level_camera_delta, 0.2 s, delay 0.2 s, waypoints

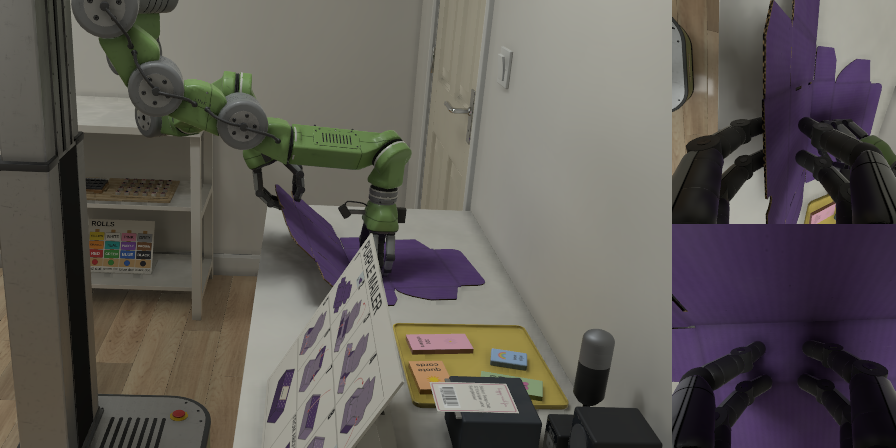R 118 671 1574, -4 100 -1, -16 0 99, 34, tips 19 -25 147, 18 25 147, -18 21 146, -18 -20 146. L -78 544 1635, 43 90 7, 89 -44 14, 25, tips 18 21 147, 18 -21 146, -18 -20 146, -18 20 147. Base. Camera 689, 2 34 94, 100 -5 0

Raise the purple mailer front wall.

R501502500500500500498t500501500i500498501m500514503r500486503 L501500500500500500499i500501500m500500501r500500500 B500500500
